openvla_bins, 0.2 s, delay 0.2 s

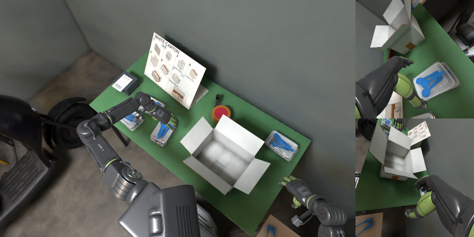R 449 311 981, 6 45 89, -36 -82 44, 71, tips 15 4 124, 21 89 126, 4 90 125, -13 91 122, -28 92 108. L -77 27 1338, 6 33 94, -87 -45 21, 96, tips 15 20 118, 21 -112 121, 4 -114 121, -13 -115 118, -28 -112 97. Base. Camera 1311, -7 -46 -89

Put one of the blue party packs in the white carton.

128 128 128 128 128 128 190 128 128 128 128 128 128 128 128 128 128 128 128 128 128 128 129 137 147 128 128 128 255 128 128 128 128 128 128 128 128 128 128 128 128 128 128 128 128 128 128
